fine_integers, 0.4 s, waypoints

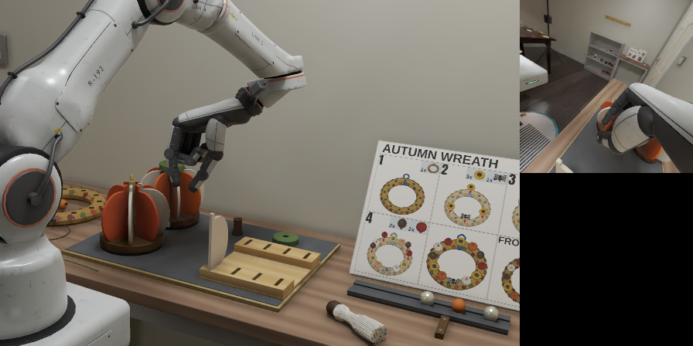R 564 55 990, -32 7 -94, -19 97 13, 5, tips 21 47 177, 22 86 178, 9 62 106, -14 57 94, -30 55 85. Base. Camera -471 -625 1365, 86 43 -27, 46 -89 5
56384,5502,98963,3037,-28014,-1471,517,2093,4735,17657,2231,8558,17779,920,6206,10557,-1411,5735,9410,-3001,5527,8454,0,0,0

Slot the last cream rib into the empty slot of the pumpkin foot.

58536,-3728,95320,-806,-25298,-237,506,2092,4747,17656,2218,8539,17772,909,6216,10492,-1416,5739,9411,-3043,5505,8485,-21,5,0
